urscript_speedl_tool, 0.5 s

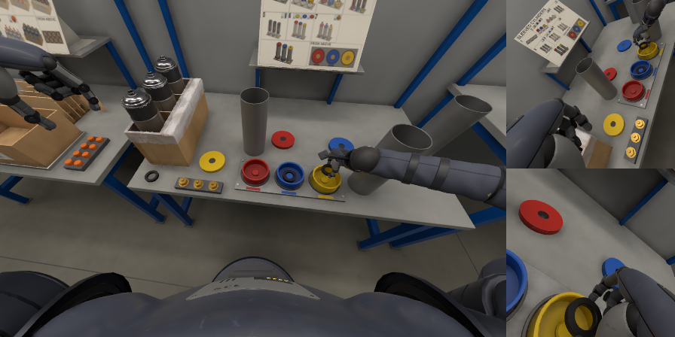R 308 553 388, 0 100 1, 19 -1 98, 33, tips 15 14 125, 15 78 125, 6 45 63, -10 42 56, -22 41 51. L -331 192 258, 0 100 0, -71 0 -71, 38, tips 15 -10 125, 15 -83 126, 6 -44 74, -10 -40 66, -22 -39 60. Base. Head 0 55. Camera 1346, 0 82 57, 100 0 0

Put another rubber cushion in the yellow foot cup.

speedl(in_tool([-0.005, -0.017, 0.023, 0.01, 0.00, -0.02]), a=5) # right
rq_move(209) # right
set_thumb([0.000, 0.000, 0.000]) # right
set_index([0.000, 0.000, 0.000]) # right
set_middle([0.000, 0.000, 0.000]) # right
set_ring([0.000, 0.000, 0.000]) # right
set_little([0.000, 0.000, 0.000]) # right
speedl(in_tool([0.000, 0.000, 0.000, 0.00, 0.00, 0.00]), a=5) # left
rq_move(155) # left
set_thumb([0.000, 0.000, 0.000]) # left
set_index([0.000, 0.000, 0.000]) # left
set_middle([0.000, 0.000, 0.000]) # left
set_ring([0.000, 0.000, 0.000]) # left
set_little([0.000, 0.000, 0.000]) # left
set_base([0.000, 0.000, 0.000])
set_head([0.00, 0.00])
